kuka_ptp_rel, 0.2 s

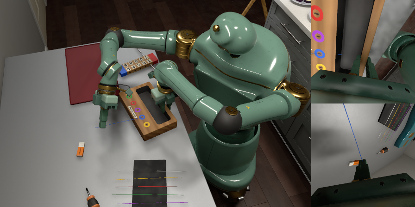R joints 110 60 -75 109 -123 80 -132, 638 -240 101, 58 29 -76, 17 87 47, 0. L joints 123 -14 -87 90 -112 109 -42, 384 -147 39, 1 0 -100, -93 36 -1, 17. Torso joints 147. Camera 992 360 1012, -47 -44 -77, -67 75 -2

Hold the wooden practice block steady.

R: PTP_REL {A1 -0.11, A2 0.00, A3 -0.09, A4 0.19, A5 0.08, A6 0.21, A7 0.23}
R: GRIP(0.3)
L: GRIP(0.0)
